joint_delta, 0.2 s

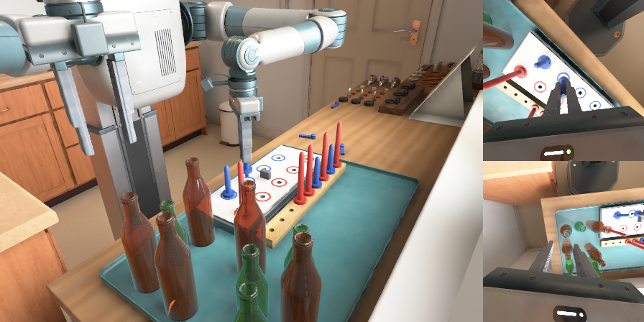R joints 103 66 -79 116 -74 108 -111, 485 -382 313, 0 0 -100, 26 97 0, 50. L joints 87 17 -93 121 -95 88 -25, 440 -3 109, 0 0 -100, -77 64 0, 13. Torso joints 712. Base. Camera 909 -606 498, -55 69 -47, 80 60 -5

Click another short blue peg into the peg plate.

L498499496501493500503487 B500500500
